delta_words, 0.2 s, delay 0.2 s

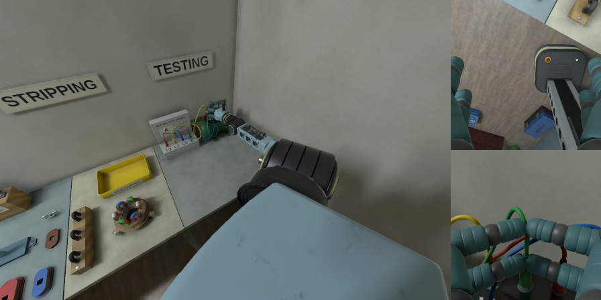R -74 465 732, -59 -1 81, 81 -3 59, 0, tips 19 -7 108, 19 8 108, -19 7 107, -19 -7 107. L -522 372 -105, 0 100 0, 55 0 84, 112, tips 19 66 131, 19 -66 131, -19 -66 131, -19 66 131. Base. Head -57 49. Camera 663, 0 76 65, 100 0 0

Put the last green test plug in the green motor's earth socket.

R left 2 down 15 away 1 tipaway 0t500508494i500488490m500491492r500510492 L right 0 tipaway 0 B500500500
